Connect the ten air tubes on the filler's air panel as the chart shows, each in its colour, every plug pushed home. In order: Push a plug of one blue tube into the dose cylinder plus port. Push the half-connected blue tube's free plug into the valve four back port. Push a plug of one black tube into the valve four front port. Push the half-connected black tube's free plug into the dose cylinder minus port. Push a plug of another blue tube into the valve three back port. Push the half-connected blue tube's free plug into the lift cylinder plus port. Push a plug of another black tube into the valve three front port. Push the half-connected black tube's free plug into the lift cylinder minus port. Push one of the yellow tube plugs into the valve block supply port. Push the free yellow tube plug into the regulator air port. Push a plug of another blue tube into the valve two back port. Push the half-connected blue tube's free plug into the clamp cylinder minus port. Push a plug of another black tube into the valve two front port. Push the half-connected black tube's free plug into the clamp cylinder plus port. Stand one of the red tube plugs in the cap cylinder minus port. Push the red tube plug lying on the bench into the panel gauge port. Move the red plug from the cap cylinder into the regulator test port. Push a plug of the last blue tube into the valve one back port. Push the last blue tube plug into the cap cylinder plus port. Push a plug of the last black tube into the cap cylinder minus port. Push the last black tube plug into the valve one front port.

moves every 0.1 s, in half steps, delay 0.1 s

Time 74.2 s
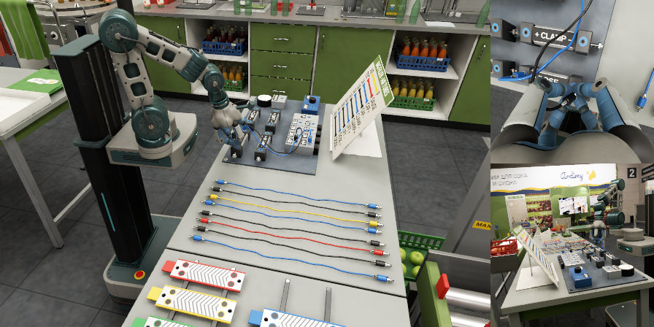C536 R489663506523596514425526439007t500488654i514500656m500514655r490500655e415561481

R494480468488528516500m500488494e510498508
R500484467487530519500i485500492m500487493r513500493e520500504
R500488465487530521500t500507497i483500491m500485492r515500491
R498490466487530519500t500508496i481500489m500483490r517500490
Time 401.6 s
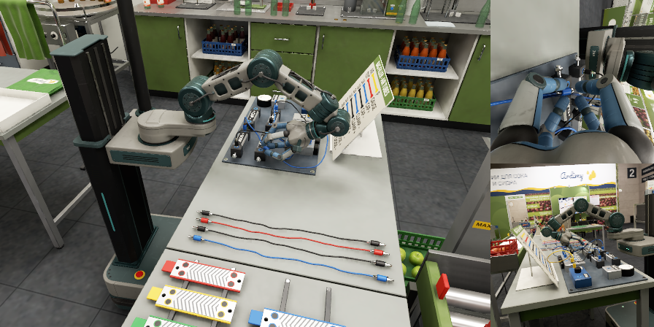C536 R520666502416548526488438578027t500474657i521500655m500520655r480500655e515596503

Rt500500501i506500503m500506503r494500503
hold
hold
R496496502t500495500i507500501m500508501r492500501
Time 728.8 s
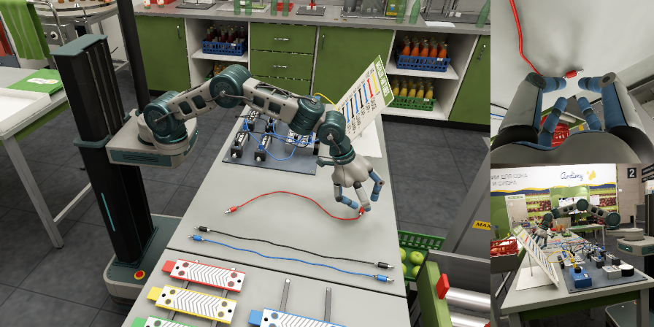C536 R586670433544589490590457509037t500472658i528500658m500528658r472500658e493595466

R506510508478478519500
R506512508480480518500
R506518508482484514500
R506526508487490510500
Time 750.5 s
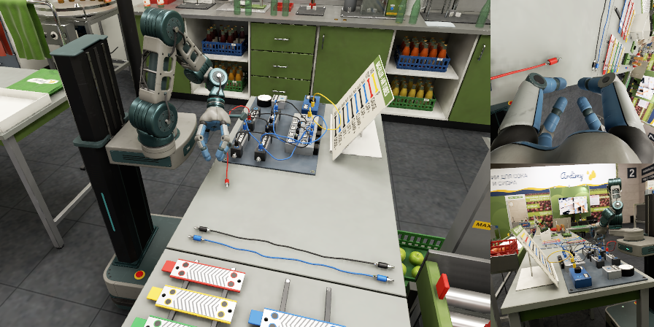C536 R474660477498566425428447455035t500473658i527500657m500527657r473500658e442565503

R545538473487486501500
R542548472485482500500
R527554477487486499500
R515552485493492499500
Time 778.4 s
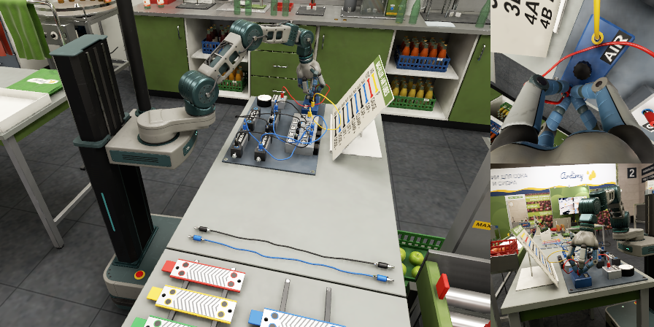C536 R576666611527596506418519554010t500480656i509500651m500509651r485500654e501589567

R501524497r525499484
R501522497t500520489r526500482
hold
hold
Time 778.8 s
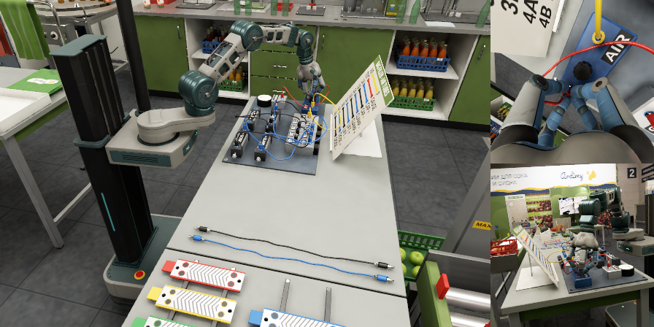C536 R576667611527596506418520554010t500480655i509500651m500509651r485500654e501590567

R499512498
R498506496t500515492i486500490m500486490r520500488
R499504498t500505498i495500497m500495497r507500497
R499502498t500499500i501500500m500501500r499500500
R497484499500500500500t500501500r500500499
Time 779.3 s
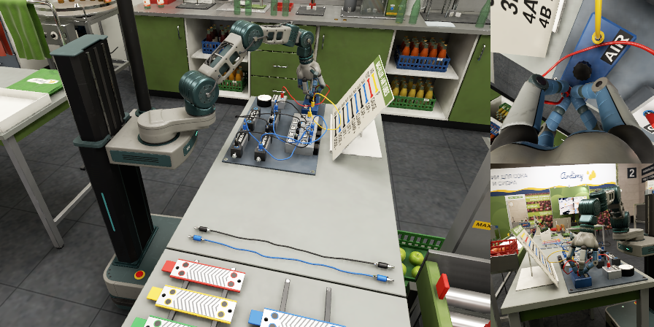C536 R576667611526596506418519554012t500478656i510500651m500510652r484500654e501590568

R493462499501500497500i499500499m500499499r501500499
R483432501503500488500t500502499i498500499m500498499
R473414503504502480500t500501500i502500501m500503501r500500501
R461408502504508479500t500499501i507500503m500507503r496500502
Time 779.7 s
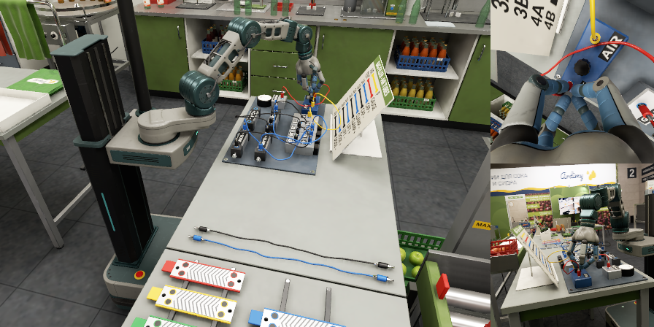C536 R574657611532595507419523554013t500479655i511500652m500511652r484500654e494581564

R454412495503514483500t500495502i512500504m500513504r491500503
R444424479500528491500t500495501i512500504m500512504r491500502
R437438462499542498500t500495501i509500503m500509503r493500502
R430460452499550503500i506500502m500505502
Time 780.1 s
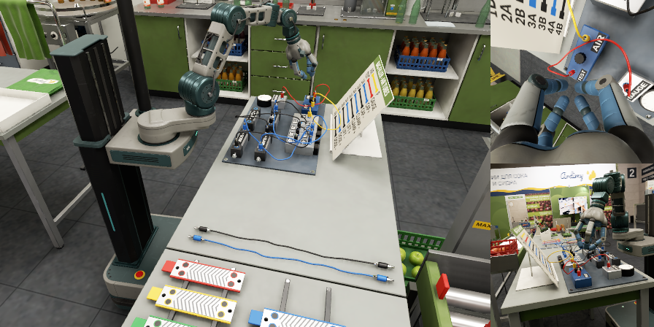C536 R563639608542591504431529567029t500475657i522500656m500523656r476500656e481571561

R428476447499552507500m500503501
R433486444500554511500
R439492446502554514500
R444498444502554514500
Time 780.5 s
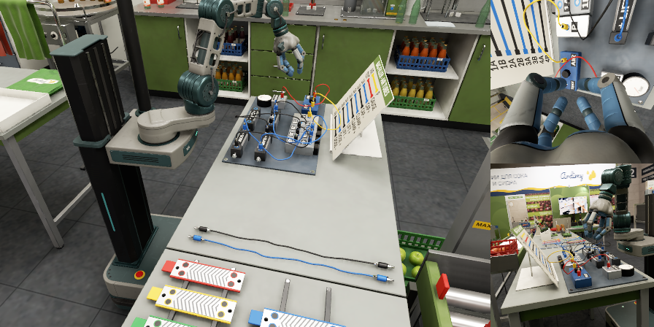C536 R549633596537593490460526588034t500473657i526500657m500526657r474500657e474567558

R448504447504554514500
R454506451506552513500
R458508451506550513500
R465510456508544512500e502496466
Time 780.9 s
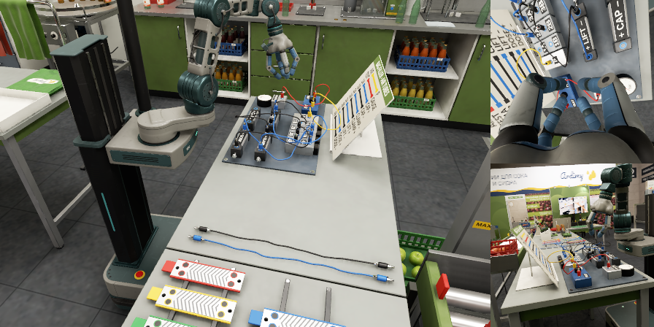C536 R538634585523596482494519598035t500473657i527500657m500527657r474500657e471565554

R471510465507536510500e503496463
R479508472505528506500
R486506482504520505500
R491504491503510503500
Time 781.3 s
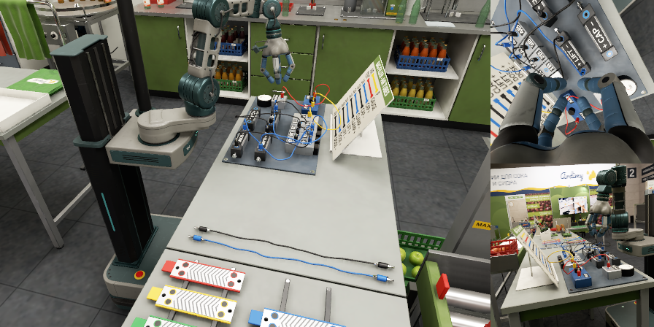C536 R532636578513598482517515597035t500473657i527500657m500527657r474500657e471564547

R498502496501504502500
R500500500
hold
R497498497
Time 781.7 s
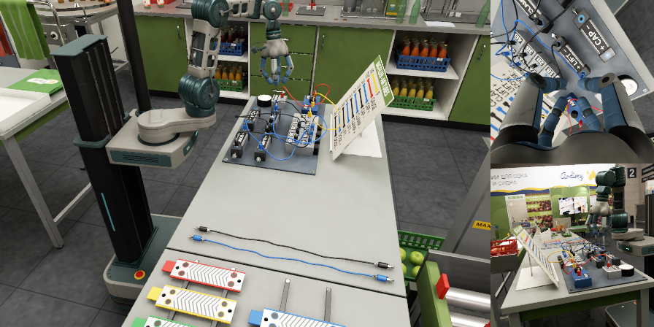C536 R532636577512598482520515597035t500473657i527500657m500527657r474500657e471564547

R485488485506504504500
R470480467511512506500
R452480438511524506500
R437486419511534506500
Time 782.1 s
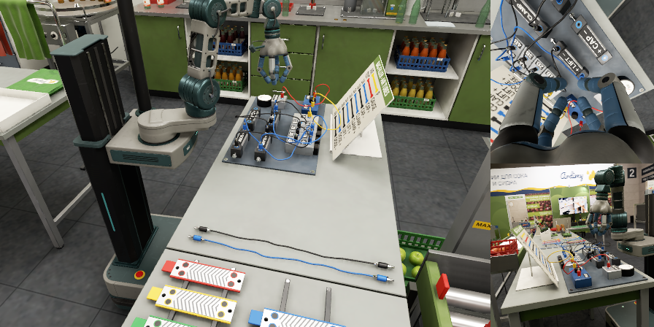C536 R527633572508599487526511596035t500473657i527500657m500527657r474500657e466562537

R430490407511538504500
R430494398511538504500
R436498393511538504500
R443502388509538505500
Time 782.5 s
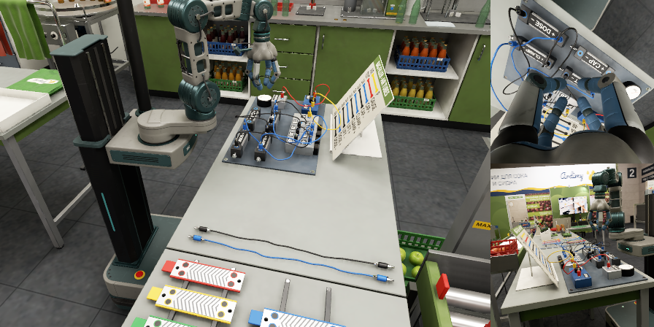C536 R513632552503600493551504586035t500473657i527500657m500527657r474500657e449562516

R448502383509540505500
R454502383510540502500
R463504379510538502500
R471506377509538500500
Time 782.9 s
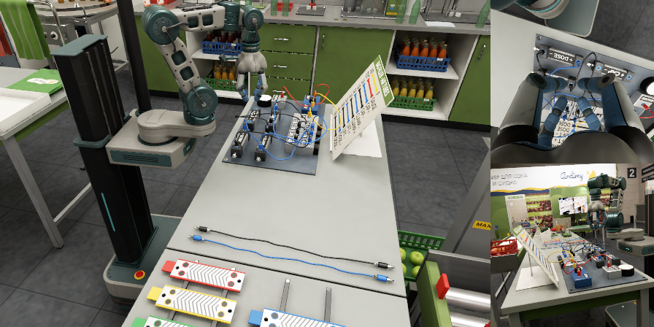C536 R503632527501600500573500568035t500473657i527500657m500527657r474500657e431567507

R477506376511538500500
R484506376512538497500
R493506376512538497500
R502508377512538497500
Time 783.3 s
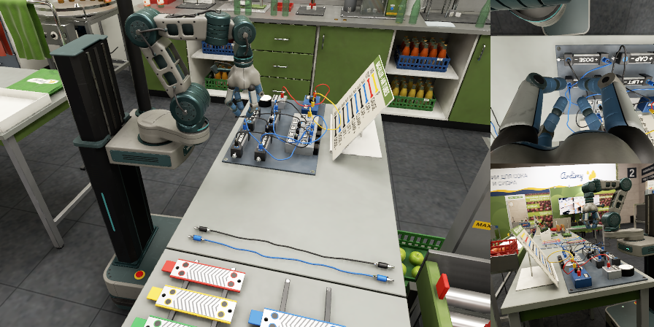C536 R499634501503600508589494544035t500473657i527500657m500527657r474500657e428566508

R508508376513538494500
R512508376512538492500
R519510377511538491500
R527510380510536489500
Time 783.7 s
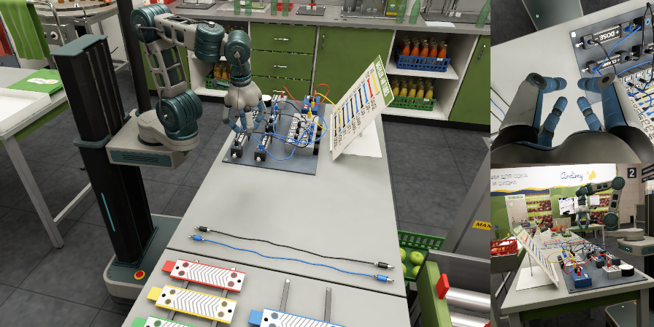C536 R501636474510598516598487517035t500473657i527500657m500527657r474500657e438561498

R534512381510536489500
R540512383509536487500
R546512387509536485500
R551512389510536482500
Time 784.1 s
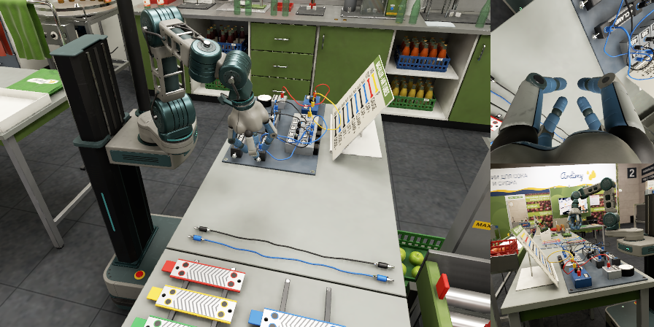C536 R509638449523595520597479488035t500473657i527500657m500527657r474500657e447562480

R556514391510534482500
R561516392507534481500
R565516396506534480500
R569516401506534480500
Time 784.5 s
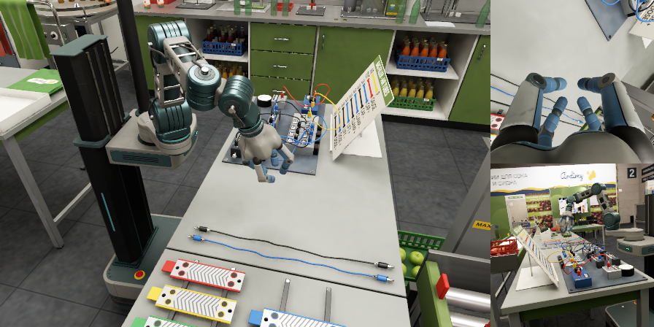C536 R522641426539590519588470463035t500473658i527500657m500527657r474500657e454569460

R572518402504534479500
R575518403501534478500
R578518406501532478500
R582520408501532478500
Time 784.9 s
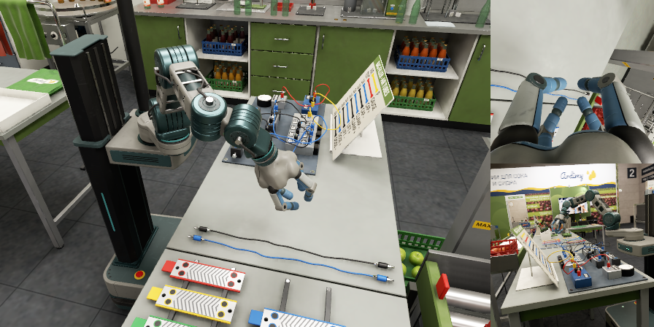C536 R537645404555583511571460441035t500473658i527500657m500527657r474500657e460581446

R585524411500532476500
R589524416497532475500
R588526419496534476500
R587528426496532476500
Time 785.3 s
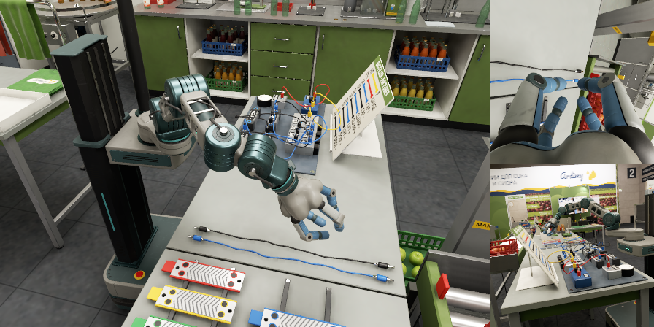C536 R554650385569572497548452427035t500473658i527500657m500527657r474500657e468595437

R579528436495530478500
R568528447494526481500
R555526462493516484500
R542526477493506485500
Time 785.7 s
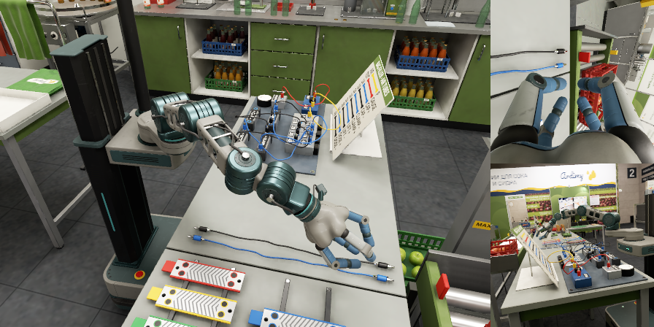C536 R568657371576562481525445421035t500473658i527500657m500527657r474500657e474609435

R526516489
R514504498
hold
hold
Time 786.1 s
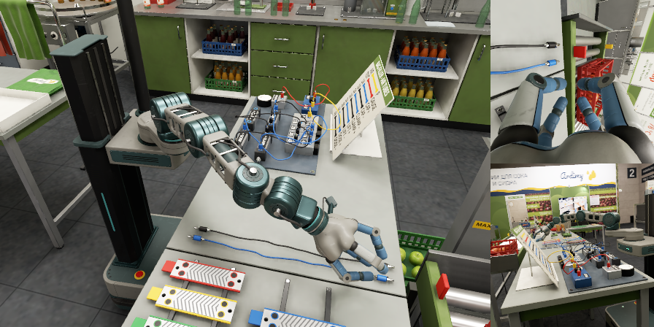C536 R572660368579558479521442421035t500473658i527500657m500527657r474500657e475615434

hold
hold
R503500503
R503500503
hold
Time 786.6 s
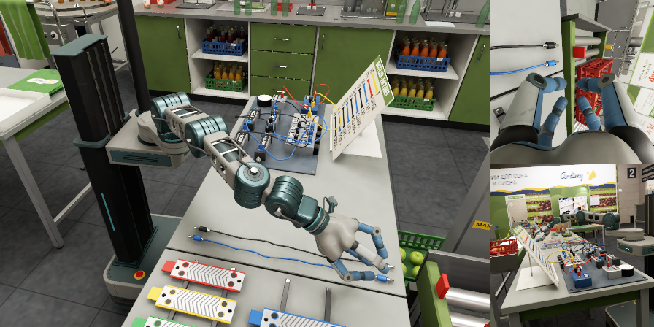C536 R573660369579557479521442421035t500473658i527500657m500527657r474500657e475615434

hold
hold
R517510514500502500500
R536522526
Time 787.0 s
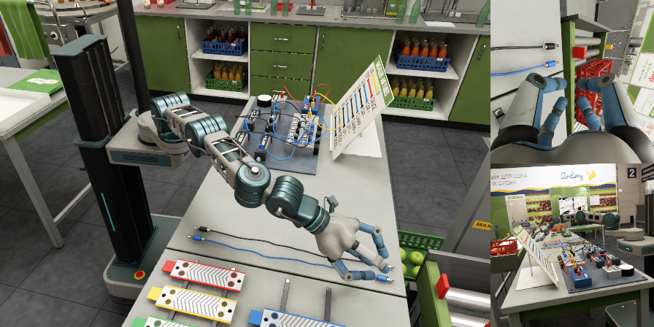C536 R574660369579557479521442421035t500473658i527500657m500527657r474500657e476614435

R547536531
R544548524500502500500
R533552516
R522552510
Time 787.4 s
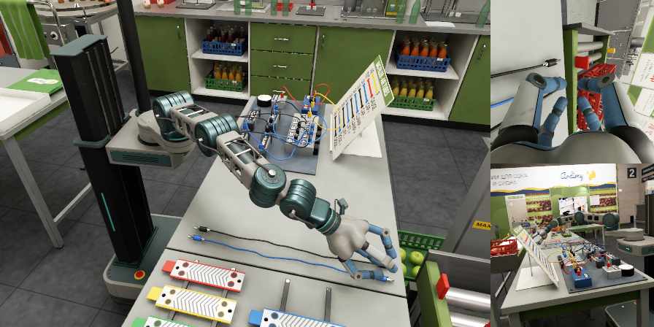C536 R583670375579558478520442421035t500473658i527500657m500527657r474500657e483619438

R510542502499502498500
R502532499t500501500
R500524500t500504499i495500498m500494498r505500498
R500520500t500503500i498500500m500497500r502500500
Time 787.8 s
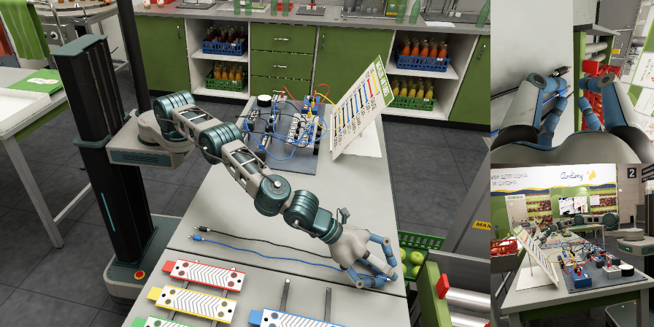C536 R584677376579557477519442421033t500475657i526500657m500526657r474500657e484625439

R499520498t500504499i493500498m500493498r506500498
R497522499t500506497i487500495m500488495r512500495
R498522501t500508496i484500493m500485493r514500494
Rt500508496i486500493m500486493r514500493
